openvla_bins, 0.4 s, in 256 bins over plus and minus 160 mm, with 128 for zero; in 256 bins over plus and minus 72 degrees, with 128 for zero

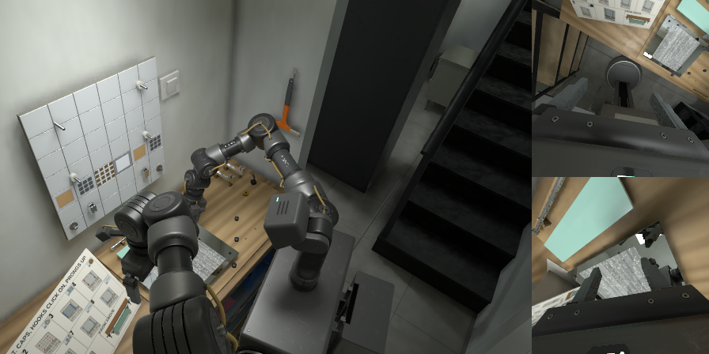R -309 184 1490, -31 85 43, 76 -6 65, 70. L -253 219 867, -12 71 70, 35 -63 69, 110. Base. Camera 1315, 12 -70 -70

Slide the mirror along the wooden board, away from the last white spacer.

89 145 117 150 121 110 162 128 128 128 128 128 128 255 128 128 128
